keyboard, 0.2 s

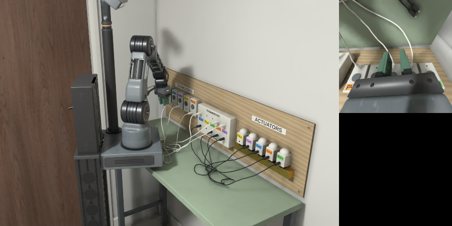R -33 643 1906, 13 99 10, -64 0 77, 22. Base. Camera 837, 0 35 94, 100 0 0

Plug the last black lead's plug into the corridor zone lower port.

> a23 f15 w4 k2 q14 j2
